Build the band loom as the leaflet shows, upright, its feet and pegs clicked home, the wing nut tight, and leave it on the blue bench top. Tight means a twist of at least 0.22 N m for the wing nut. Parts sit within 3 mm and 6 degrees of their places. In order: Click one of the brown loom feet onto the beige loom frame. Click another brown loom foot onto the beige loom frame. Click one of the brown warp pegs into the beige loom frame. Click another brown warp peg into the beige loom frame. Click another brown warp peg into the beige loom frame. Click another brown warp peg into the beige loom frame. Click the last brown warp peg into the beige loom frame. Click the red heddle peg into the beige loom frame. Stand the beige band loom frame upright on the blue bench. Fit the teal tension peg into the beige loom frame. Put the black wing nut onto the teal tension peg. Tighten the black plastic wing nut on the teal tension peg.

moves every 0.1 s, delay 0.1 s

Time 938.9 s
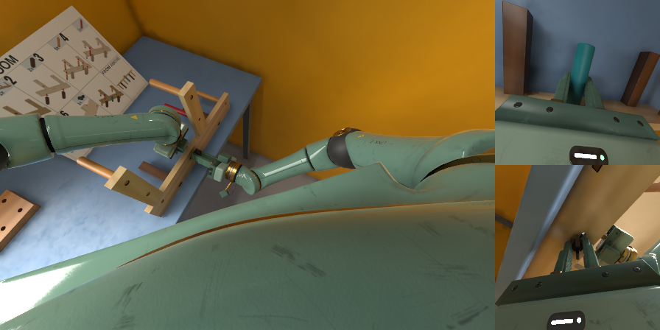C568 R457643323410499543471428437020e565596300 L440647330481595524541485590026e405558278

R501500500448500525500
R501500499467500516500
R501500499488500506534
hold
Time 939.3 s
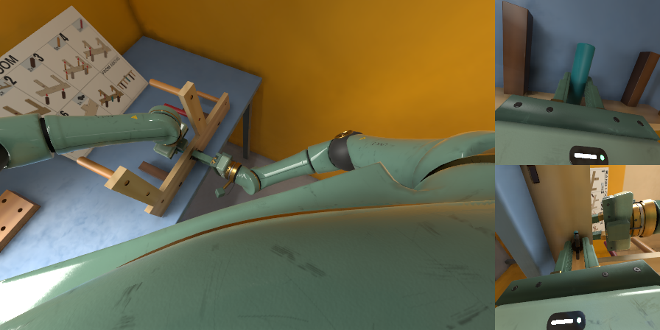C568 R457643323410499543497401490020e566597299 L440647330481595524541486590026e405558278

R501500500
hold
hold
hold
R502501499522500490500
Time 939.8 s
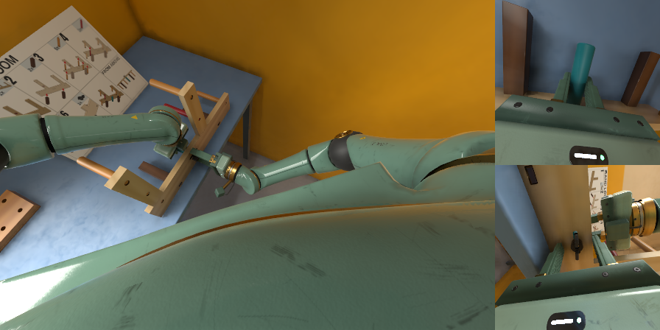C568 R457643323410498543497401490054e565597299 L440648330481595524541485590026e405558278

R502501499545501479500e485497504
R502500500555501474500
R501500500556500474500
R502501499556499474500
